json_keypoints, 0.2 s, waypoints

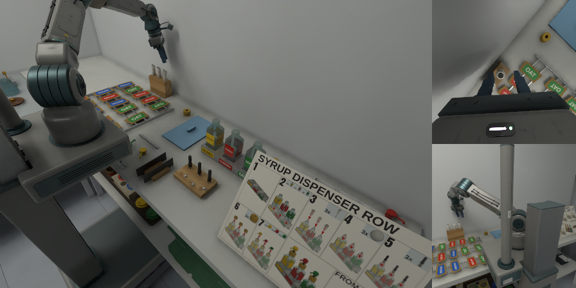R 642 293 230, 19 -19 -96, -69 -73 1, 44. Base. Camera -74 -706 648, 59 49 -64, 67 -74 6
{"arm": {"points": [619.9, 315.3, 345.5, 664.1, 316.2, 229.5, 620.3, 269.9, 229.9]}, "base": [0.0, 0.0, 0.000]}

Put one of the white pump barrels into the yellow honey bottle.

{"arm": {"points": [623.0, 326.6, 334.4, 667.4, 329.3, 218.5, 624.6, 282.1, 218.6]}, "base": [-0.2, 0.0, 0.000]}
